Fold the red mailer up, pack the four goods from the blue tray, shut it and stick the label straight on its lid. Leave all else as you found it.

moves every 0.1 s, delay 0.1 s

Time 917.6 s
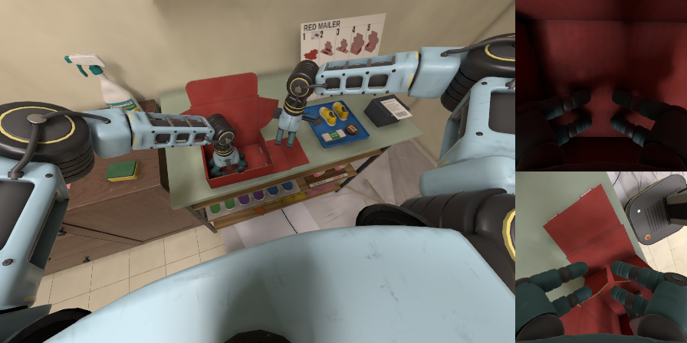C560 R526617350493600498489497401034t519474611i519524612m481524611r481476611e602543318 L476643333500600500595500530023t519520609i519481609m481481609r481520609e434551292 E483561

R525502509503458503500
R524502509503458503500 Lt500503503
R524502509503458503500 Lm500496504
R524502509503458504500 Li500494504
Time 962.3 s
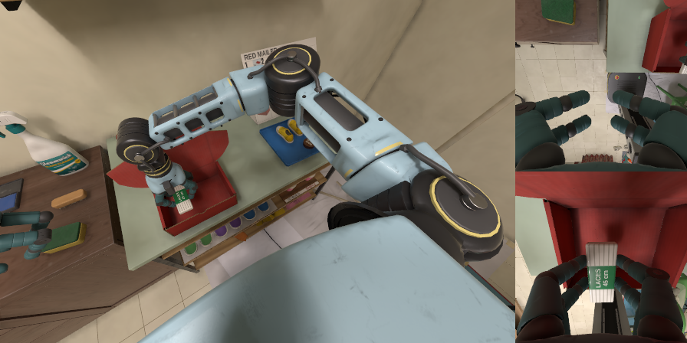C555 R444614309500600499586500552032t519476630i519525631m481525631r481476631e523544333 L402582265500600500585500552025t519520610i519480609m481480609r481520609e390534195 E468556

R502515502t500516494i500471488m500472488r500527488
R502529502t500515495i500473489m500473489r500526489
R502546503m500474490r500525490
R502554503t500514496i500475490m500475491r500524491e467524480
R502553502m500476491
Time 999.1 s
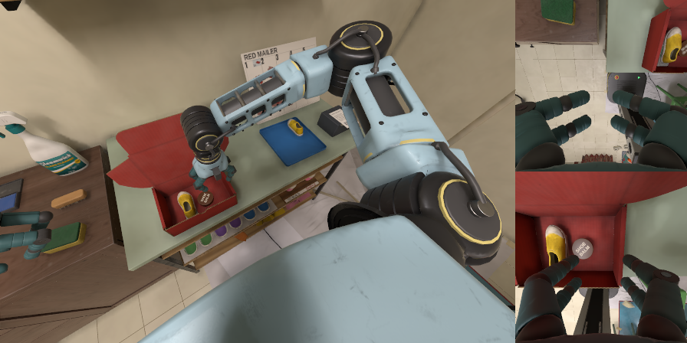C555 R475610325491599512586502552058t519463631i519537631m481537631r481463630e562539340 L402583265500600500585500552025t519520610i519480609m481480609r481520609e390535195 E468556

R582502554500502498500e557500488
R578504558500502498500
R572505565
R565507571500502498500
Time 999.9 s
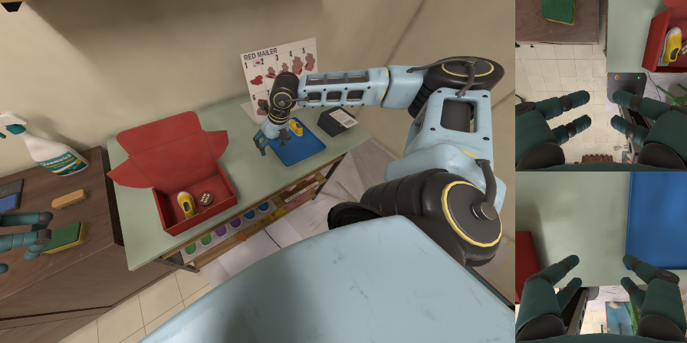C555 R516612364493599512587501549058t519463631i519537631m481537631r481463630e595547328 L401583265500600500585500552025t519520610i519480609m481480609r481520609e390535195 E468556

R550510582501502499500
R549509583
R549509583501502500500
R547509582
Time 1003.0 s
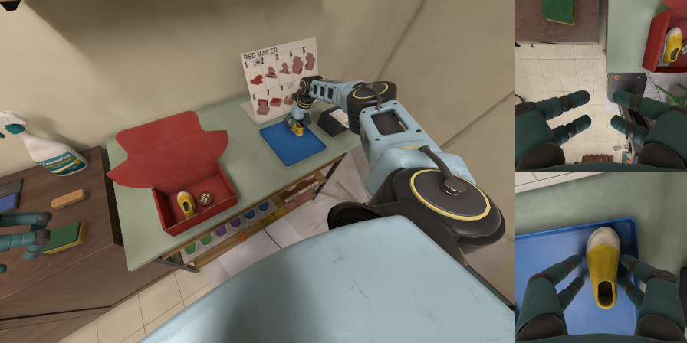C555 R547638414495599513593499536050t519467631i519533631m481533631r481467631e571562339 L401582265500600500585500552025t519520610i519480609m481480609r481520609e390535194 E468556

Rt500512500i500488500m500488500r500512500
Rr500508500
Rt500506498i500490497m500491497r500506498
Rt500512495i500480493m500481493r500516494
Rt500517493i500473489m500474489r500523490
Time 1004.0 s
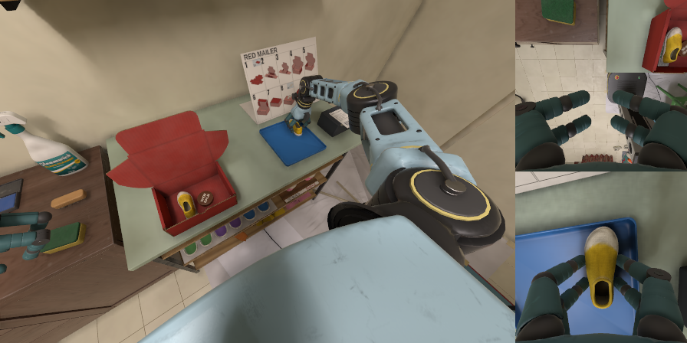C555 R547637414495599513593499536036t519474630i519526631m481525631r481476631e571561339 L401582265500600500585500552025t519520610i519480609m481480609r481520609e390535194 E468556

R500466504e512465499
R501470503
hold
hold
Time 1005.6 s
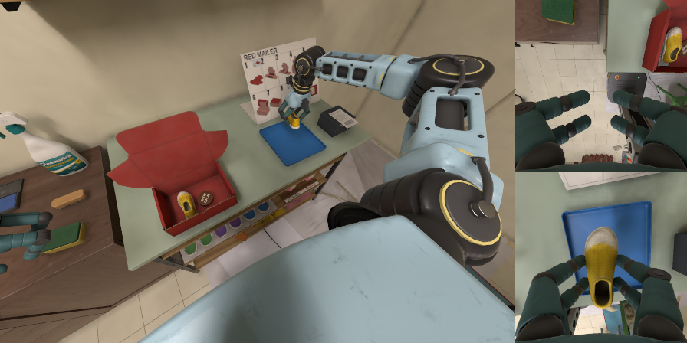C555 R531609388495599514592499540036t519474630i519526631m481525631r481476631e594546329 L401583265500600500585500552025t519520610i519480609m481480609r481520609e390535195 E468556

R453500420498496501500
R453500420498496501500
R453500421498496501500
R452500423498496501500
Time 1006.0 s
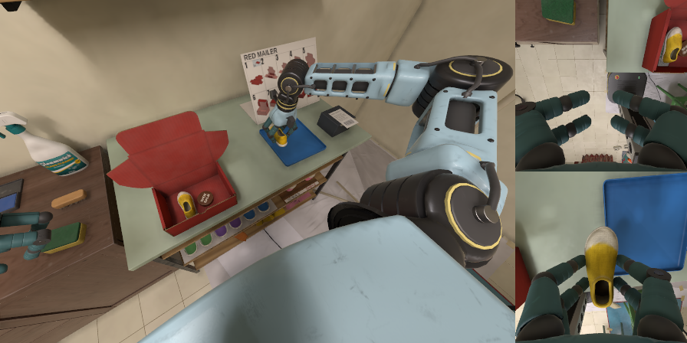C555 R516609363495599513590499544035t519474630i519526631m481525631r481476631e595545329 L401583265500600500585500552025t519520610i519480609m481480609r481520609e390535195 E468556

R449501425498496501500e445476527
R443501431499496501500
R437502437499496501500
R431502444499496501500
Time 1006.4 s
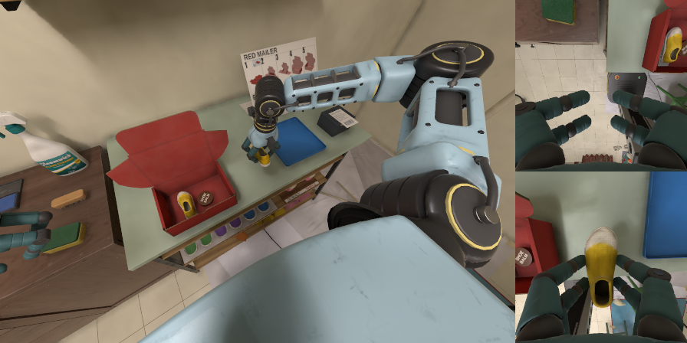C555 R498608341494599513588499548035t519474630i519526631m481525631r481476631e583540335 L401582265500600500585500552025t519520610i519480609m481480609r481520609e390535195 E468556

R426504448499496501500e387479521
R422507452499496501500e380484511
R422510456e380491500
R429512463499498501500e389498491
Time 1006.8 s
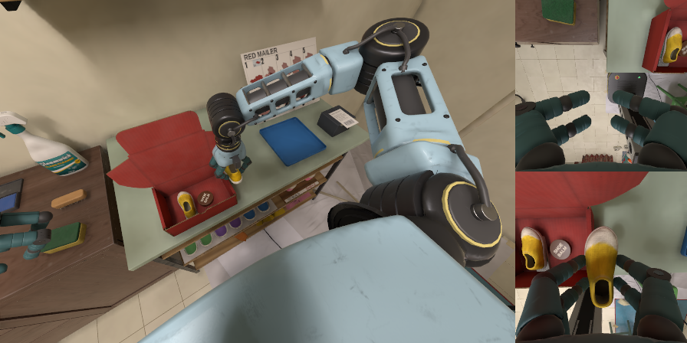C555 R474610326494599512586499551035t519475630i519526631m481525631r481476631e556537340 L401583265500600500585500552025t519520610i519480609m481480609r481520609e390535195 E468556

R440512470
R461509480t500515496i500475491
hold
hold
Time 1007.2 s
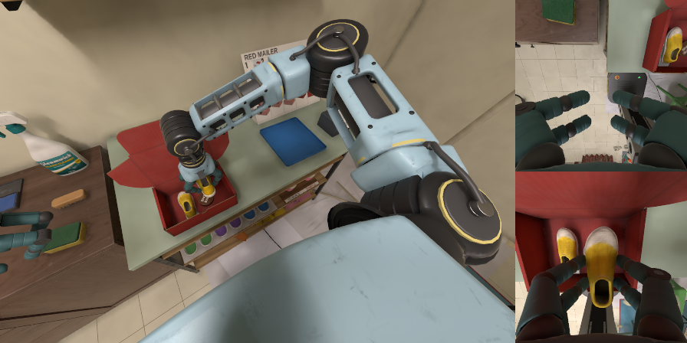C555 R459612318494599511586499552035t519474630i519526631m481525631r481476631e540538339 L402583265500600500585500552025t519520610i519480609m481480609r481520609e391535195 E468556

hold
R501501501
hold
R501503502
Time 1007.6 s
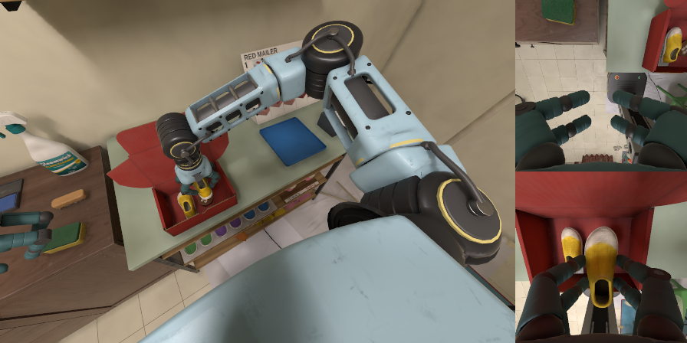C555 R458613318493599511586500552035t519474630i519526631m481525631r481476631e539538338 L402583265500600500585500552025t519520610i519480609m481480609r481520609e390535195 E468556

R502512503t499514496i500477491m500478492r500521492
R502523504
R502536504t500513497i500478492m500479493r500520493
R501543504
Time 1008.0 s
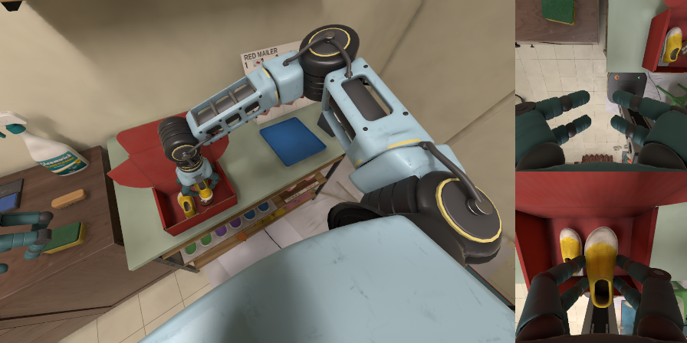C555 R458618318493599511586500552035t518474630i519525630m481525631r481476630e537541339 L402583265500600500585500552025t519520610i519480609m481480609r481520609e390535195 E468556

R501542503
R502538502i500479493m500480493r500519493
R503530501
R503522501
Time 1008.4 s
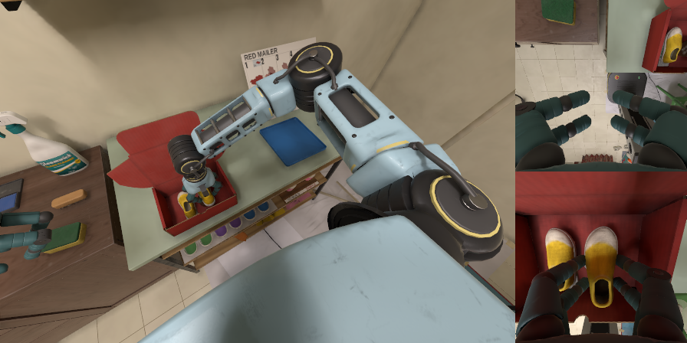C555 R458630319493599511586500552035t519474630i519525631m481525631r481476630e535547338 L402583265500600500585500552025t519520610i519480609m481480609r481520609e390535195 E468556

R502513501
R502507501t500510497i500484495m500485495r500515495
Rt500503500i500494499m500495499r500505499
Rt500499500i500501500m500501500r500499500
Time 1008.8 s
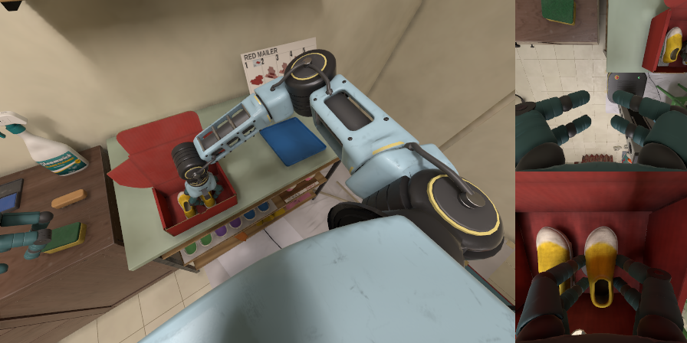C555 R458633319493599511586501552036t519473630i519526631m481525631r481475631e534548338 L402583265500600500585500552025t519520610i519480609m481480609r481520609e390535195 E468556

Rt500497500i500503500m500503500r500497500
Rt500495500i500505500m500505500r500495500
Rt500489500i500511500m500512500r500487500
Rt500491500i500509500m500510500r500489500
Rr500492500
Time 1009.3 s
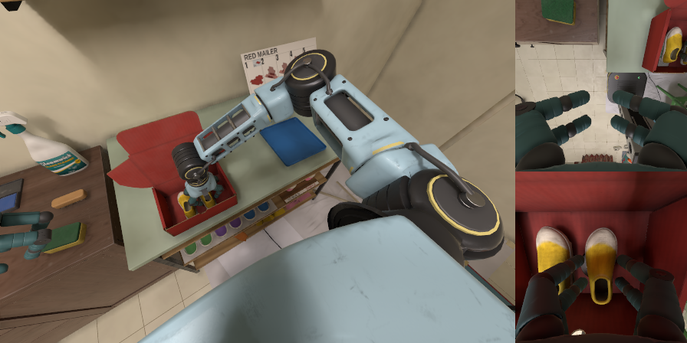C555 R458633318493599511586501552051t519466631i519533631m481533631r481467631e534548338 L402583265500600500585500552025t519520610i519480609m481480609r481520609e390535195 E468556

Rt500499500r500497500
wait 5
R503502502
hold
hold
R503491502 L503503517498487492500t500506501i500494502m500494502r500506502
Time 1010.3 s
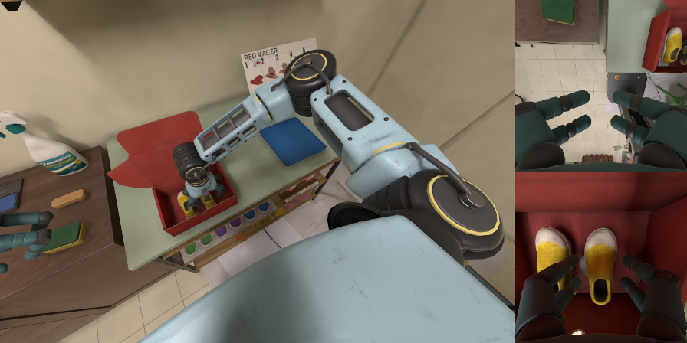C555 R458633319493599511586501552058t519463631i519537631m481537631r481463631e534548338 L402583265500600500585500552025t519520610i519480609m481480609r481520609e390535195 E468556

R503479502500501500500t500505500i500495500m500495500r500505500 L505508532496472484500
R503464502494509502500 L506513549494456475500
R506455502488518503500t500505500i500495500m500495500r500505500 L506516560492446470500
R516447506480529505500t500505500i500495500m500495500r500505500 L507517566492440467500e496506532
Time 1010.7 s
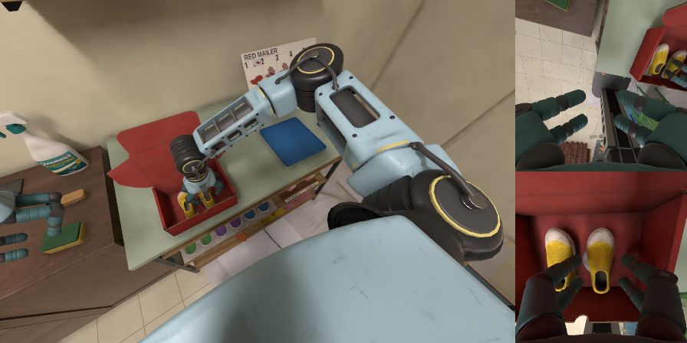C555 R458624319492599507589504545049t519467631i519533631m481533631r481467631e538545339 L403586276522597497559488580036t519526611i519474610m481474611r481526611e389532205 E468556

R529444511475536506500t500505500i500495500m500495500r500505500 L506517568492437466500e497509528
R547451520472540506500t500501500i500499500m500499500r500501500e552490504 L504515568492436465500
R561461527471542506500t500506500i500491499m500491499r500509499 L501510567492436466500
R568470534470542506500t500500501i500499500m500499500r500501500 L498505561493442469500
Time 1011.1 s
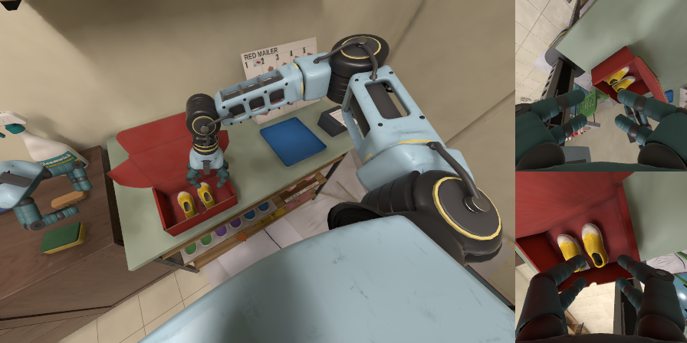C555 R469608322483597485598517504042t519471631i519529631m481530631r481470631e561543341 L405590297553583514492489599036t519526611i519474611m481474611r481526611e389533217 E468556

R568473539470542506500t500505500i500492499m500492499r500508499 L497501551495452474500
R556472547469542507500t500499500i500502500m500501500r500499500 L497500534497468482500
R539468556469543507500 L499500518499482490500
R514468563469543507500i500503501m500503501r500497501
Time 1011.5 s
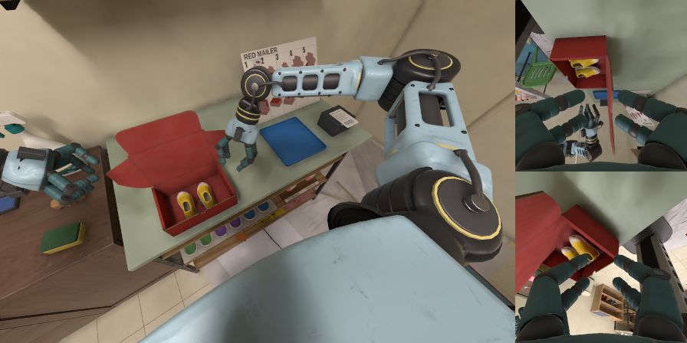C555 R486598335465588467587518455037t519473631i519526630m481526630r481474630e585547334 L404590311561571534451500587036t519526611i519474611m481474611r481526611e388536220 E468556

R493471564470542506500
R477479556474537506500
R471488544478531505500e459493517
R476495528486521504500e465494514
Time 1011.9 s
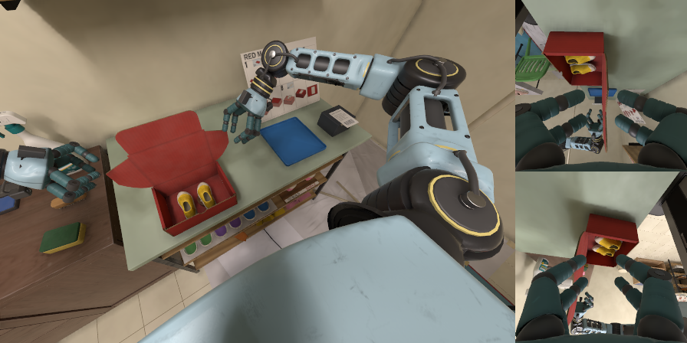C555 R481589352445574461561504421039t519472631i519528631m481528631r481472631e583548335 L404590311561570536449501586036t519526611i519474611m481474611r481526611e388536220 E468556

R486499515492512502500
hold
hold
R501501501
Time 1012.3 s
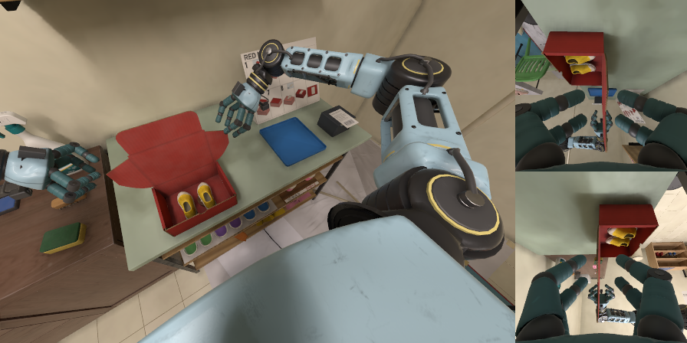C555 R477589356440570462552499415039t519472631i519528631m481528631r481472631e581549336 L404590311561570536449500586036t519526611i519474611m481474611r481526611e388536220 E468556

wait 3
L502501499
R501502500 L503501498
hold
L503501498
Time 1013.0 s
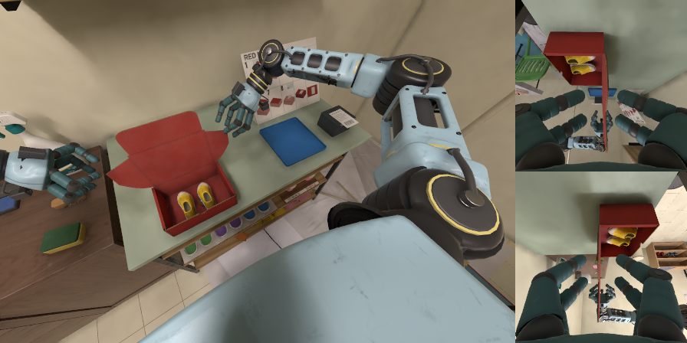C555 R477589356440570463552499415039t519472631i519528631m481528631r481472631e581549336 L404590311561570536449500586036t519526611i519474611m481474611r481526611e388536219 E468556

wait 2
L502501500
hold
Rt500499500i500501500m500501500r500499500
Rt500492502i500508502m500508502r500493502
Rt500479503i500521503m500521503r500479503
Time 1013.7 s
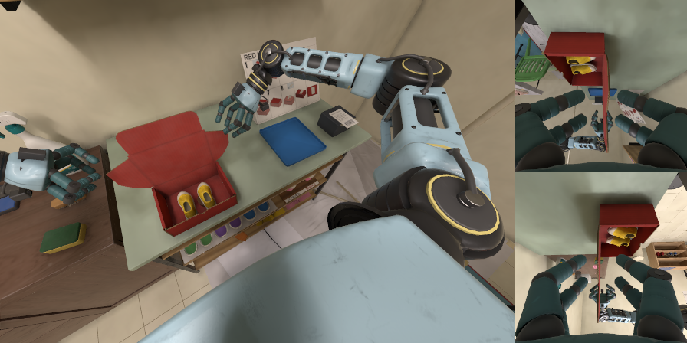C555 R477589356440570463552499415040t519472631i519528631m481528631r481472631e581549336 L404590310561570536449501586036t519526611i519474611m481474611r481526611e388537219 E468556

Rt500469501i500532501m500531501r500471501
Rt500471498i500531498m500531498r500469498
Rt500480497r500478497
hold
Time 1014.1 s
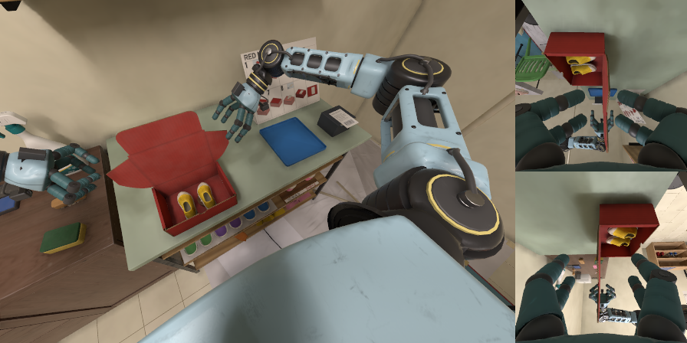C555 R477589356440570463552499415102t519440632i519559633m481558633r481443633e581549336 L404590310561570536449501586036t519526611i519474611m481474611r481526611e388537219 E468556

hold
hold
E505500
Ri500501500 E525502
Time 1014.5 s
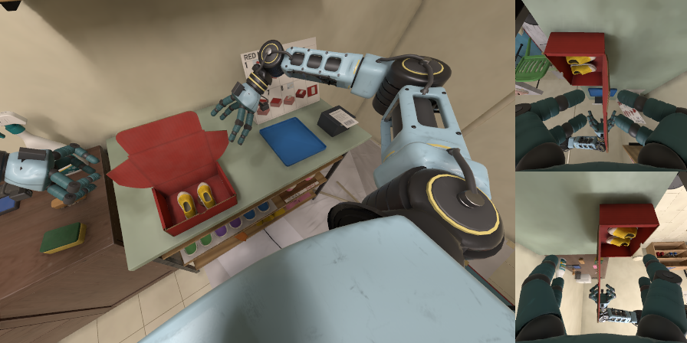C555 R477589356440570463552499414111t519434631i519565631m481565631r481434631e581549336 L404590311561570536449501586036t519526611i519474611m481474611r481526611e388537219 E468556

E556504
E587507
E605508
E602508
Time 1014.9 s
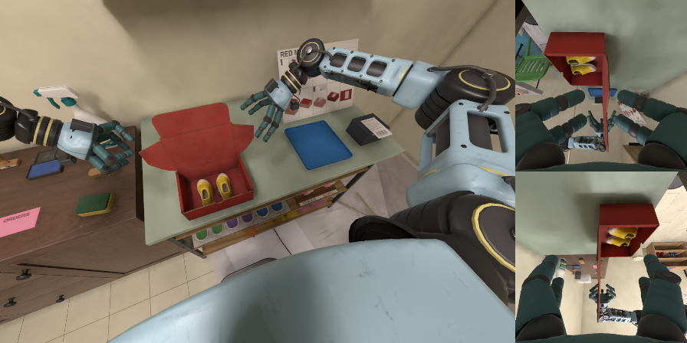C557 R513589357432570481525499403111t519434631i519566631m481565631r481434631e607548309 L429590335569570517475501597036t519526611i519474611m481474611r481526611e388536251 E485557

E578506
hold
hold
hold
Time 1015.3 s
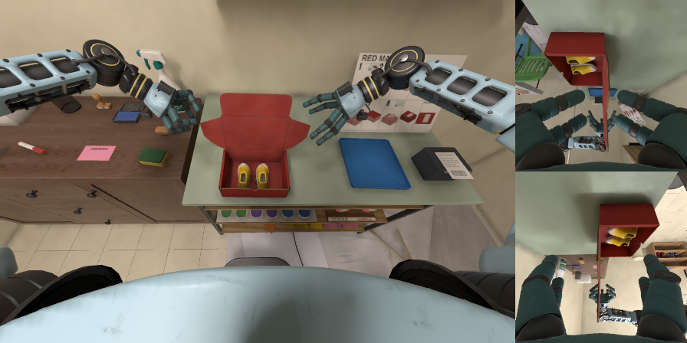C558 R544588350429570500499499400111t519434631i519566631m481565631r481434631e622548279 L458589350571570498502501600036t519526611i519474611m481474611r481526611e397536280 E500559

hold
hold
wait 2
R492511502500501500500t500512500i500488500m500488500r500511500 L511509504499500501500
R484520503 L520517509
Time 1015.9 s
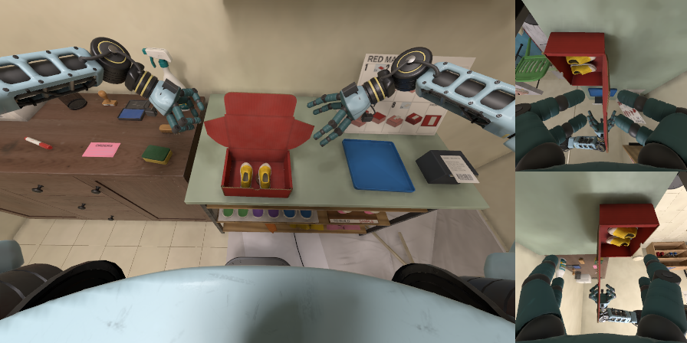C558 R545589350429571501498499400111t519436631i519564632m481564631r481436632e622548278 L459590350571570498502501600036t519526611i519474611m481474611r481526611e397536281 E500559

R477527504499501500500t500512500i500489500m500489500r500511500 L526524509
R477528503499501500500t500511499i500490499m500490499r500510499 L527525506
R479524501t500512498i500490500m500490500r500510500 L524523501
R482520499t500505500i500496500m500496500r500503500 L520519498t500496498i500504498m500503498r500497498
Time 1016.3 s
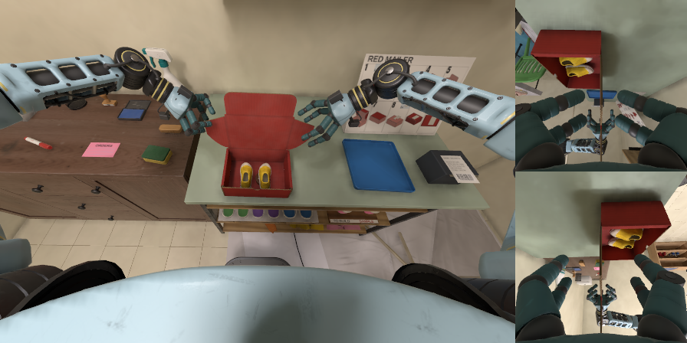C558 R537596351429571501497498400081t519453631i519550631m481549631r481450631e619550281 L467597352571571497503502600036t519526611i519474611m481474611r481526611e402538286 E500559

R488513499t500506497i500496500m500496500r500504500 L514513497
R495508499t500506491i500496500m500496499r500504500 Lr500497499
Rr500503500 Lt500495500i500505500m500504500r500495500
Rt500505492i500496498m500495496r500504499 Lt500495500i500505500m500505500r500495500
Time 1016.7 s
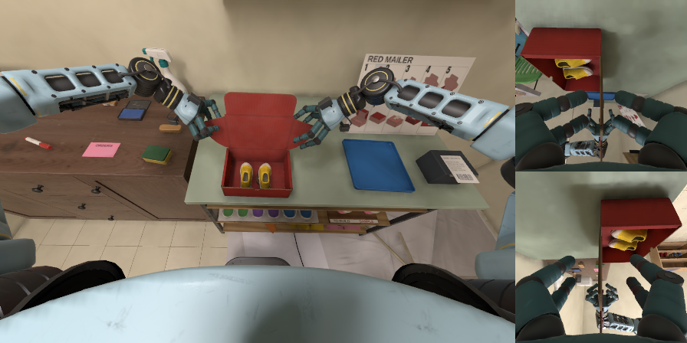C558 R534599351429571501497498400068t519461623i519546631m481544631r481454632e618551283 L470600352571571497503502600028t519522609i519478609m481477609r481523609e403539288 E500559

Rt500506493i500496495m500495491r500504496 Lt500495500i500505500m500505500r500495500
Rt500507494i500495492m500495491r500504495 Lt500495500i500505500m500505500r500495500
Rt500507494i500495491m500495491r500505491 Lt500495500i500505500m500505500r500495500
Rt500506495i500495492m500495493r500505491 Lt500495500i500505500m500505500r500495500
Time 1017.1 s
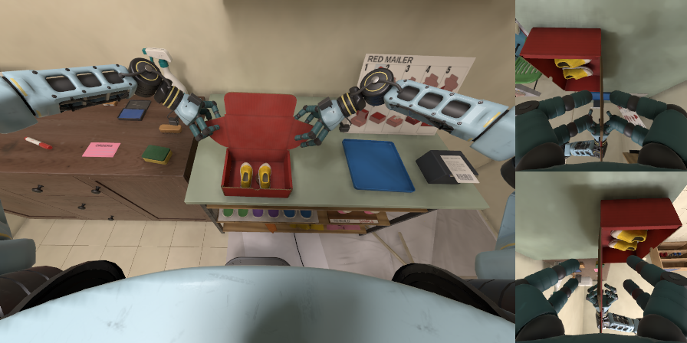C558 R534599351429571501497498400055t519468616i519540625m481538622r481459627e618551283 L470600352571571497502501600015t519515609i519484609m481483609r481517609e403539288 E500559

Rt500505496i500495493m500494494r500505492 Lt500495500i500505500m500505500r500495500
Rt500503497i500494494m500493494r500506493 Lt500495500i500505500m500505500r500495500
Rt500502497i500494494m500493494r500506494 Lt500495500i500505500m500505500r500495500
Rt500502498i500494494m500495495r500507494 Lt500495500i500505500m500505500r500495500
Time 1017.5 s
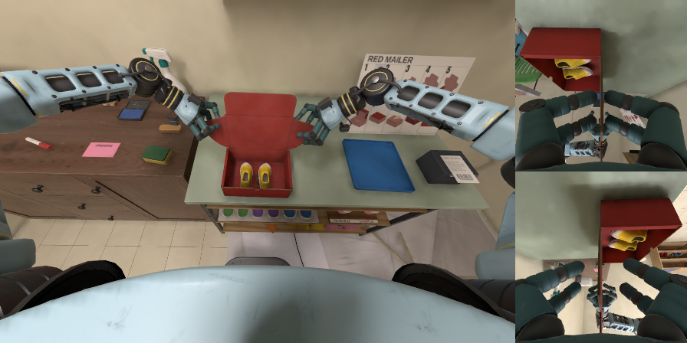C558 R534599351429571501497498400043t519473611i519533617m481531615r481466618e618551283 L470600352571571497502501600004t519509609i519489609m481488609r481511609e403539288 E500559

Rt500503498i500495495m500496496r500506495 Lt500495500i500505500m500505500r500495500
Rt500504499i500496496m500497497r500505495 Lt500501500i500503500m500505500r500495500
Rt500504499i500497497m500497497 Lt500500499i500501499m500501499r500499499
Rt500505499i500497497r500502497 Lt500495496i500507494m500506495r500494495
